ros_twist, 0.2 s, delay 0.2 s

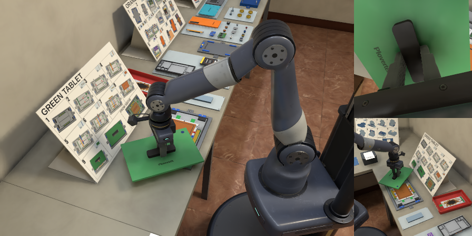R 460 -111 847, 0 0 -100, 17 -99 0, 25. Camera 541 625 1673, -13 -72 -68, -98 18 0

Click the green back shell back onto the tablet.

twist: {linear: {x: -0.100, y: -0.150, z: -0.003}, angular: {x: -0.02, y: 0.02, z: 1.14}}
gripper: {position: 0.000}
